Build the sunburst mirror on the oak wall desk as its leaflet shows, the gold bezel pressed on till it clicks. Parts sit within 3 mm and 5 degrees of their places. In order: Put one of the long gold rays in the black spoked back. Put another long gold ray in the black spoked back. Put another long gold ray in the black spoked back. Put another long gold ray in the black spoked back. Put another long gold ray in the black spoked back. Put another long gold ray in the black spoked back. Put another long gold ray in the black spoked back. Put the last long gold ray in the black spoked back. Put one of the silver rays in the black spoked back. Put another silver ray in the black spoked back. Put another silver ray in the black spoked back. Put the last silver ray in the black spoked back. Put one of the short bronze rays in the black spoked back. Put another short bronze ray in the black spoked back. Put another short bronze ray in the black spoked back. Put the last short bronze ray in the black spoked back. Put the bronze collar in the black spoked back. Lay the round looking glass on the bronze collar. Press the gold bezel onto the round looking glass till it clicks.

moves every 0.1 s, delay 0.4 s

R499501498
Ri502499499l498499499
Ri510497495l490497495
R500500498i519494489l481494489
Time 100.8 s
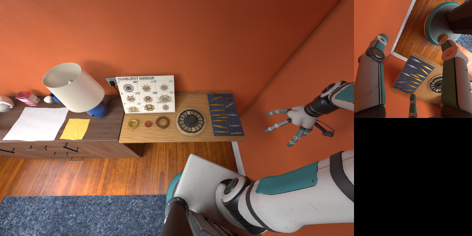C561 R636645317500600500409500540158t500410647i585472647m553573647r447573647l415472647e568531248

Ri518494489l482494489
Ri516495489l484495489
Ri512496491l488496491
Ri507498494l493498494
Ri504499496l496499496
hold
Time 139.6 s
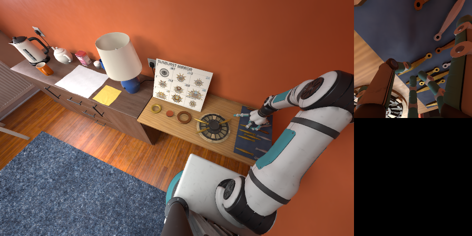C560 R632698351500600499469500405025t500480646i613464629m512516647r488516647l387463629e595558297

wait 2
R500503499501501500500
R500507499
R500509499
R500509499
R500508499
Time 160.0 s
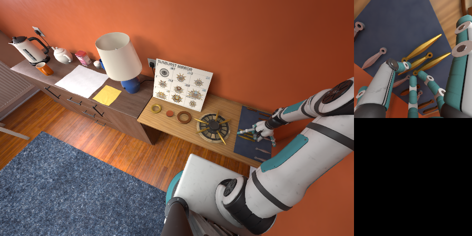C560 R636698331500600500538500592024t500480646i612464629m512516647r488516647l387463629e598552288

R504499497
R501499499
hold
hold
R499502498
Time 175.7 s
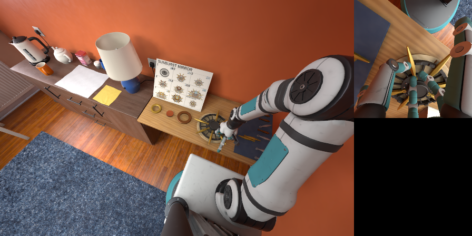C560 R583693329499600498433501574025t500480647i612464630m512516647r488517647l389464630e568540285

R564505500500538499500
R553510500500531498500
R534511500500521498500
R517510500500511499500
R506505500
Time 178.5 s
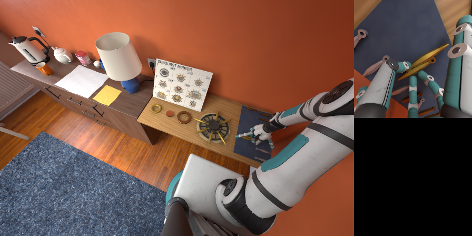C560 R633702327500600500536500593025t500480647i613464629m512516647r488517647l387464629e598552287

R503501507
R502502505
R501503501
R500504500
R500505500
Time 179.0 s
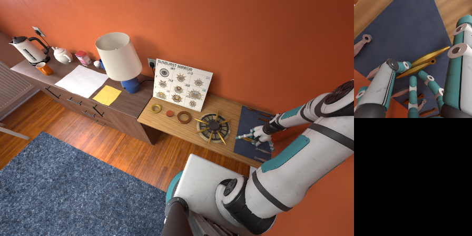C560 R633702325500600500536500593025t500480647i613464629m512516647r488517647l387464629e598552287

hold
hold
R500502500t500498501
R500499500
R500495500501501500500t500498501
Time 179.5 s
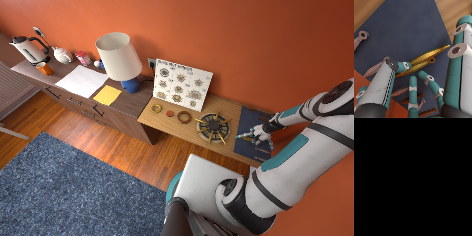C560 R634703327500600499536501593024t500481646i613464629m512516647r488517647l387464629e599553288

R500491499501502500500
R499492498501505500500t500501500
R499496498501508499500t500501500
R500498498501507499500
R500499499501505500500
hold
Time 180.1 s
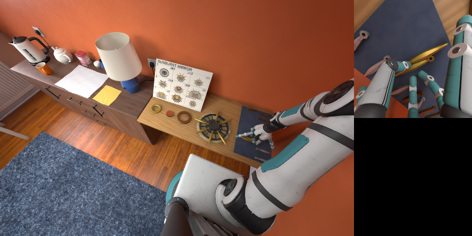C560 R633701327500600500537501593026t500479647i613464629m512516647r488517647l387464629e597551287

hold
hold
R500501497499500500500
R499502495
R499503496
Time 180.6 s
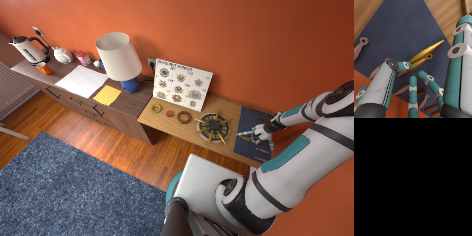C560 R633700327500600501547499588025t500480647i613464629m512516647r488517647l387464629e597551286

R499503497
R500503498
R500502498
R498500496
R496499493
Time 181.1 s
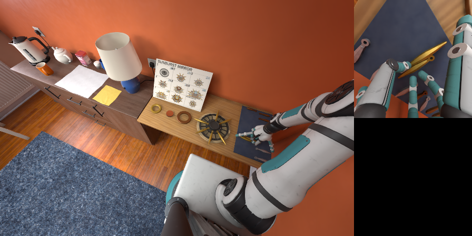C560 R633701325500600500547500588025t500480647i613464629m512516647r488517647l387464629e597551286

R496499492
R497499492
R498500495
R499500498
R501500503
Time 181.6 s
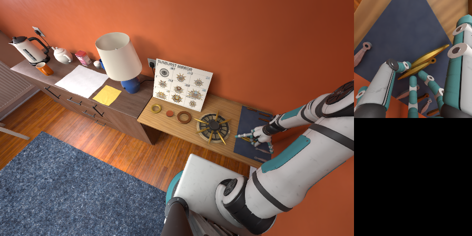C560 R632702323500600500547500588025t500480647i613464629m512517647r488517647l387464629e598551286

R503500506
R502502504
R501503501500501500500
R501504500
R501505500
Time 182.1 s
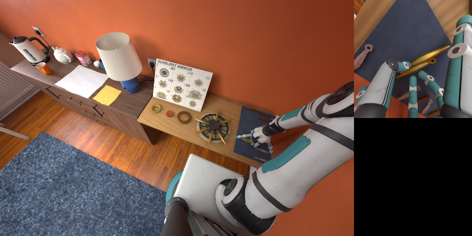C560 R632702323500600500547500588025t500480647i613464629m512516647r488517647l387464629e597551286

hold
Rt500499501
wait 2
R500502500t500498501
R500499500
R500495500
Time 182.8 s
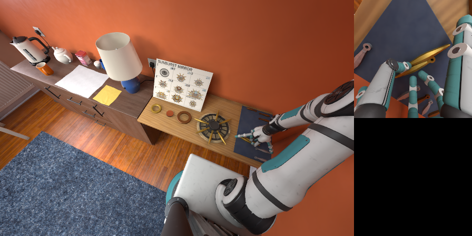C560 R633703324500600499548501588025t500480646i613464629m512516647r488517647l387464629e598552287

R500491499501502500500
R500492498501504500500t500501500
R500496498501506499500
R500498499501506499500
R500499499500504500500
hold
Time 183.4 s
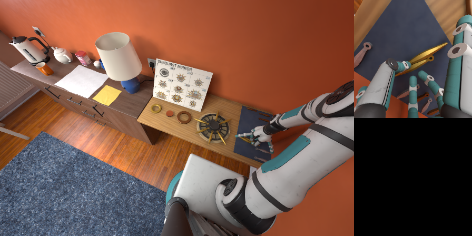C560 R632701324500600500549500587026t500479647i613464629m512516647r488517647l387464629e597550285

hold
hold
R499502498
R498505498501501500500
R499507498
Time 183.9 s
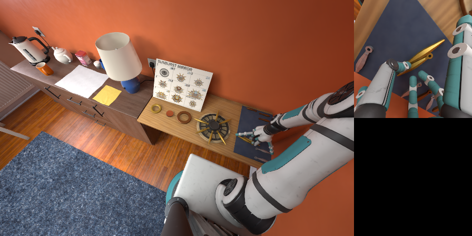C560 R632700324500600500555500583025t500480647i613464629m512516647r488517647l387464629e597550285

R499507498
R499506498
R500504499
Rt500498501
R500503500500500500500
hold
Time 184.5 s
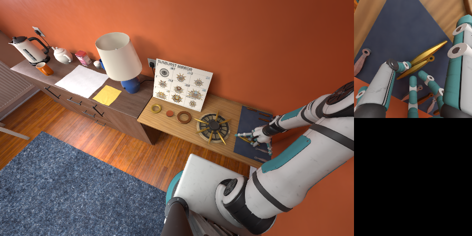C560 R632703323500600501556499583025t500480647i613464629m512516647r488517647l387464629e598551286

Rt500496502
R500502500
R500499500
R500496500t500495503
R500492499t500496502
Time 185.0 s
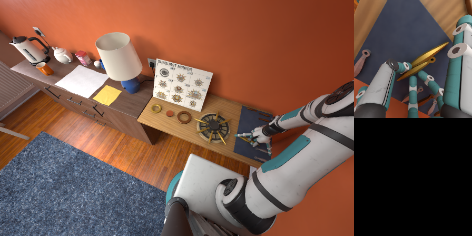C560 R632703323500600500556500583024t500482645i613464629m512516647r488517647l387464629e598552287

R500488499
R500491499500500500500t500501499
R501496500t500503499
hold
R500499500
R500499500
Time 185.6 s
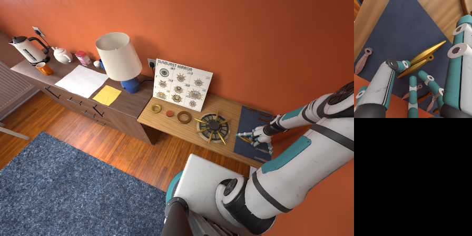C560 R632700323500600501556499583027t500477648i613464629m512516647r488517647l387464629e597549285

hold
hold
R500502499
R500506498
R500508498
R499508499
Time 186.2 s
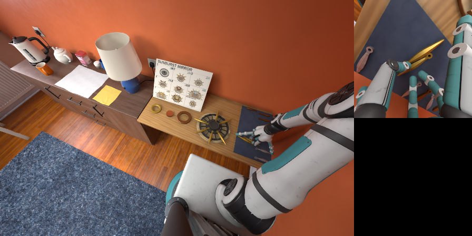C560 R632699323500600500556500583025t500480647i613464629m512516647r488517647l387464629e596549284

R499507499
R500505500500500500500t500499500
hold
hold
Rt500498502
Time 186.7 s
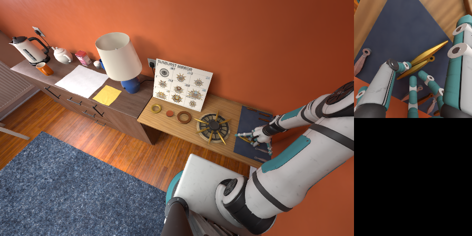C560 R632702323500600500556500583025t500480646i613464629m512516647r488517647l387464629e598551286

R500504500
Rt500497502
R500502500
R500499500
R500494500t500497502
R500490499
R500492499t500501500
R500496499
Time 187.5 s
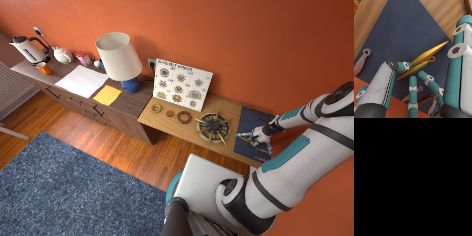C560 R632703323500600499556501583024t500481646i613464629m512516647r488517647l387464629e598552287

Rt500502499
R500499500
hold
hold
R500502499501500499500
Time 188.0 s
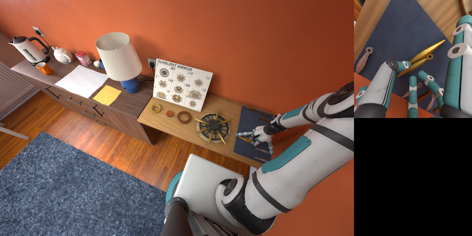C560 R632700323500600500556500583026t500479647i613464629m512516647r488517647l387464629e597550285

R500505499
R499507498
R500507499
R500506499
R500505499
Rt500498501
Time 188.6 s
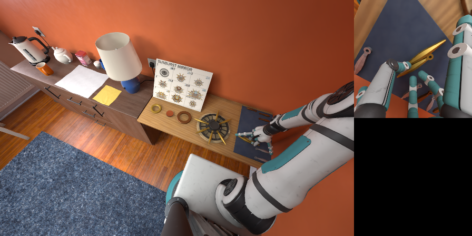C560 R632701323501600501556499583025t500480647i613464629m512516647r488517647l387464629e597550285

hold
Rt500497502
Rt500496502
hold
R500500500t500496503
R501496500t500495503
R504493497
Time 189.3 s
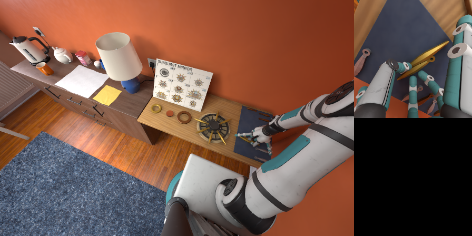C560 R632703323500600500556500583024t500482645i613464629m512516647r488517647l387464629e598551287

R508491494t500499500
R512493492500500501500t500502499
R513496491
R510498493t500502499
R505499496
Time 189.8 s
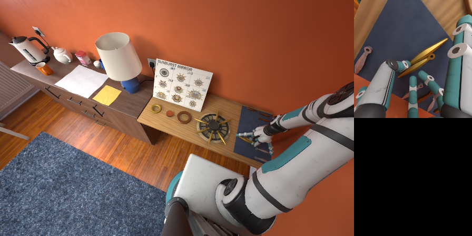C560 R633701323501600501556499583027t500477648i613464629m512516647r488517647l387464629e597550285

hold
hold
R500499499
hold
R500500499
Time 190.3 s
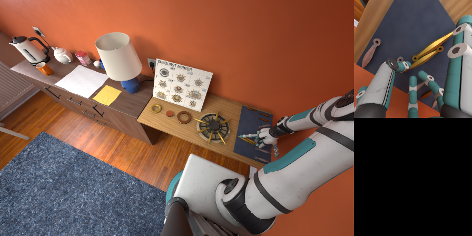C560 R638699320500600500556500583025t500479647i613464629m512516647r488517647l387464629e599550282

R500502499
R500505498500499499500
R500507498
R499507499
R499505499
R500503499
R500502499
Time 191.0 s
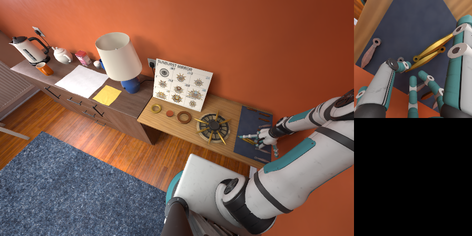C560 R638701319500600500555500583025t500479647i613464629m512516647r488517647l387464629e600551283

hold
hold
hold
R500499500t500504500m497497500r502497500
R501499501t500505500m496495500r503496500
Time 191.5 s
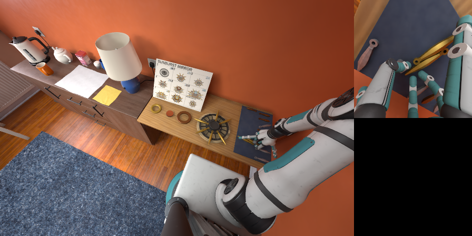C560 R638704319500600500555500583025t500479647i613464629m512516647r488517647l387464629e601552284

R501499502t500505500r503496500
R502499503t500502499m498498499r501498499l500500501
R504499505t500504498i498500502m498497498r502497498l502501502
R504499506t500501499i500499500m499499499r500499499l500500501
R504499506t500503499i498500501m498497499r501498499l503501503
R504499506i497501502l505501504
R504499505i496501503l506502505
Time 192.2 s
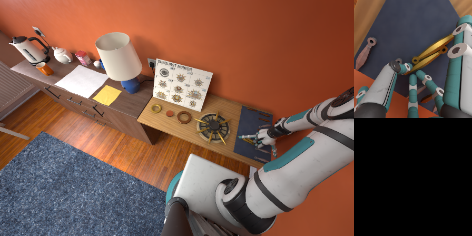C560 R639703320500600500555500583016t500484647i613464629m509512647r491513647l387464629e602553285

R503500504i499501501r501499500l505501504
R502500503i501500499l505502504
R501499501
Ri502499498l504501503
hold
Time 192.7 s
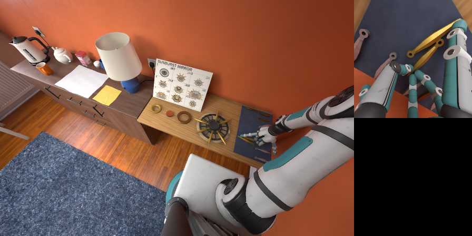C560 R641703324500600500555500583009t500488645i607465634m507510646r492511645l391465633e602554286

hold
R500500500500498500500t500499500i503499498m500501500l500500499
R499500500500496500500t500496501m502503501r499503501l495499496
R497499500500494500500t500493502i509497492m504506501r497505501l490497492
R496499500500492500500t500493502m505507501r496506501l490497492
R493499501500489500500t500495501
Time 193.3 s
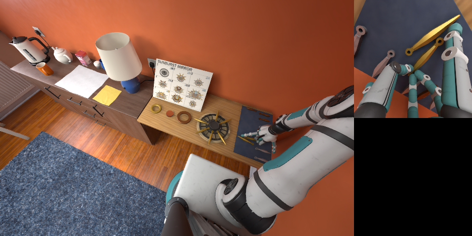C560 R642703325501600500555500583009t500488645i603466638m507509645r492510645l398467638e603555287

R491499502500487500500i504499497l497499497
R490499503500487500500
R490499503500490500500
R490499502500494500500
R492500501
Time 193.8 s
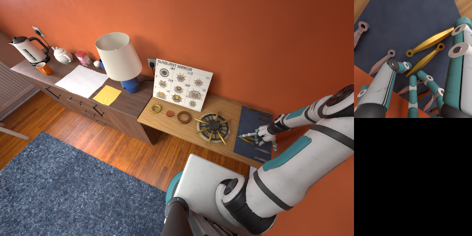C560 R640704326500600500543500590023t500480647i611464631m511515646r489516646l389464630e602555287

R495500501
R497500501
R498500500
hold
hold
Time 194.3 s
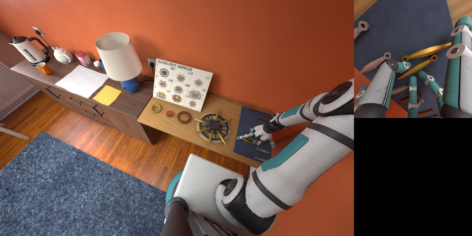C560 R635704327501600500529500596025t500479647i611464631m512517647r488517647l388464629e599554288

Rt500502500m499499500r501499500
Rt500505500m497496500r503496500
hold
Rt500505500m497496500r503496500
Rt500503499i501500499m499498499r501498499l500500501
Rt500504498i499500501m498497498r502498498l502501502
Rt500505498i497501502m497496498r502497498l504501504
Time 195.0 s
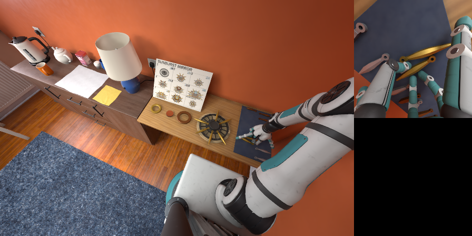C560 R634704328500600500529500596023t500481647i611464631m511516647r489516647l388464629e599554289

Ri497501502m498497499l506502505
Ri498501502l506502505
Ri494502504l506502505
Rl505502504
R500499499i497501502l504501503
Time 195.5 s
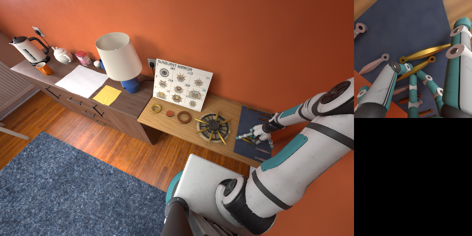C560 R634704328500600500529500596016t500485647i610464632m509513646r491513646l389464631e599554289

R500493499i498500501
R500485499
R499477500
R494474501
R479482506500502500500
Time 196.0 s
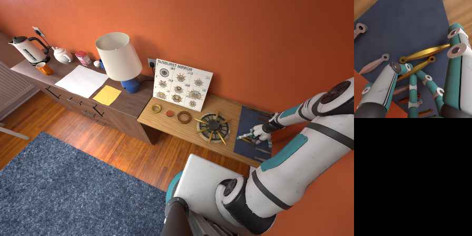C560 R634704328500600500529500596015t500485647i603467637m509513647r491513646l397467637e599554289

R463492512500503500500
R449498517500504500500
R441500519500504501500
R439502519500504501500
R443505518501504500500
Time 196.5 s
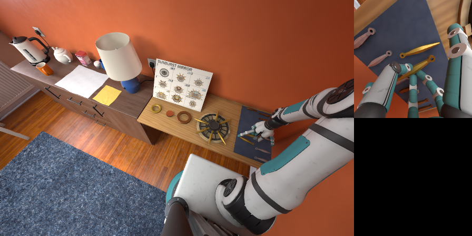C560 R630693329501600500530500595015t500485647i602466638m509513647r491513646l398467638e592547285

R459505513501503500500
R476504507
R490502502
hold
R500499499
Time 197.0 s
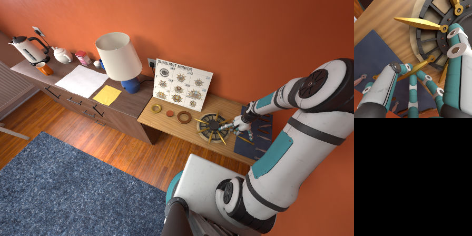C560 R600694340501600500537500593015t500485647i602466638m509513647r491513646l398467638e578545290

R500499499500500501500
hold
hold
Rm498496498r500497499
hold
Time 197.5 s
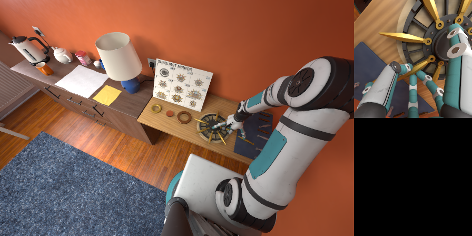C560 R593696342501600500538500592015t500485647i602466638m509513647r491513646l398467638e575545292

hold
R501499498
hold
hold
hold
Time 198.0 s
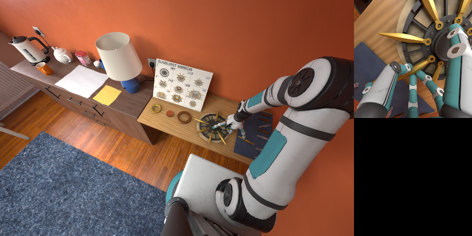C560 R593696342500600500538500592015t500485647i602466638m509513647r491513646l398467638e575546292

R501501500500500499500
R500503500500500498500
R500505500499500498500
R500505499
R500504499
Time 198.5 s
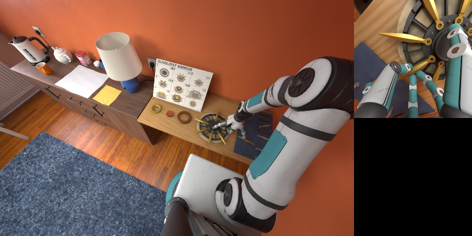C560 R593696341500600500538500592015t500485647i602466638m509513647r490513646l398467638e575545292

R500502499
hold
hold
Rt500502499m499498499r501499500
R501500499t500501500i500501500m500499500r500499500
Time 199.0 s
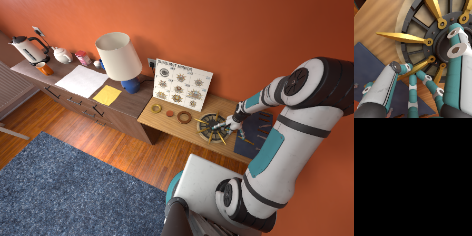C560 R593698342503600499538500592015t500485647i602466637m509513647r490513646l398467638e575547294

Rt500499500i500501500m500501500r500501500
Ri499500500m501501500r499501500
Rt500499500i499500500
Rt500499500m501501500r499501500
Rt500496500i499500501m503503500r497503500
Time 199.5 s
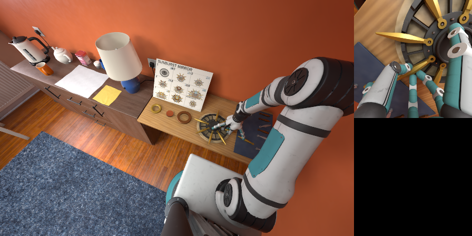C560 R593698342502600499538500592016t500484648i603466637m509513647r490513647l398467638e575547294

Ri500500501m502503500r498502500
Ri498501502
Ri499501502
hold
hold
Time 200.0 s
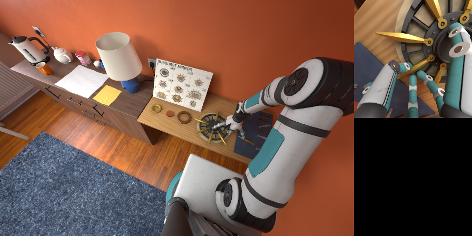C560 R593698342502600499538500592020t500483647i603466636m510515647r489515647l398467638e575547294

Ri501500500
Ri499500500
Ri499500500
hold
Ri499500500
R500498499t500497500i501500499m501502500r499502500l497499498
R500493499t500494500i504499497m503504500r497505500l493498495
